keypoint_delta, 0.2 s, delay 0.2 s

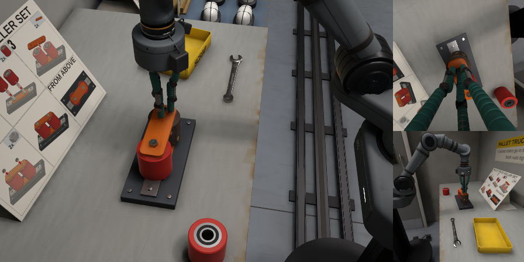R -67 630 659, 0 100 -1, 98 0 19, 16. Base. Camera 757, 1 73 68, 100 -1 0

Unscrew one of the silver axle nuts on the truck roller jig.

R500500500490500483510500517 B500500500
